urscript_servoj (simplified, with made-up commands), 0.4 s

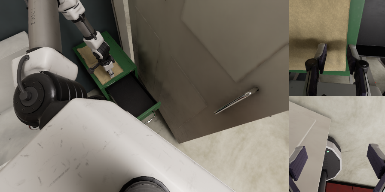R joints 114 0 94 0 -19 0, 563 -247 763, 0 0 -100, 0 -100 0, 96. L joints 108 51 111 -129 -19 64, 349 485 664, 1 4 -100, -28 -96 -4, 35. Torso joints 634. Camera 102 36 1421, 30 23 -93, 60 -80 0
right: servoj([1.9821, 0.0000, 1.6420, -0.0029, -0.3380, 0.0027])
right: rq_move(0)
left: servoj([1.8797, 0.8956, 1.9447, -2.2501, -0.3366, 1.1139])
left: rq_move(162)
set_torso([0.634])

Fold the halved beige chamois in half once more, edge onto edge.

right: servoj([1.9804, 0.0009, 1.6391, -0.0025, -0.3399, 0.0016])
left: servoj([1.8251, 0.8233, 1.9164, -2.3007, -0.3066, 1.2463])
